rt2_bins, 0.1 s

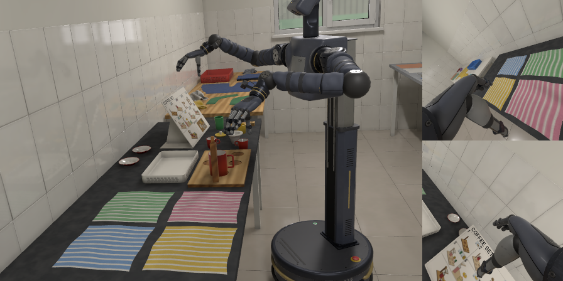R 524 -468 401, 34 0 -94, 94 -2 34, 96, tips 15 -12 123, 21 106 124, 4 106 125, -13 107 122, -28 104 102. L 552 356 283, 24 10 -97, -88 -39 -26, 96, tips 15 12 123, 21 -104 125, 4 -106 126, -13 -106 122, -28 -104 102. Base. Camera 1013 1675 706, -25 -92 -31, -95 29 -8

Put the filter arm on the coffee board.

0 128 128 128 128 128 128 0 128 128 128 128 128 128 128 128 128 128 128 128 128 128 128 128 128 128 128 128 128 1 128 128 128 128 128 128 128 128 128 128 128 128 128 128 128 128 128 116
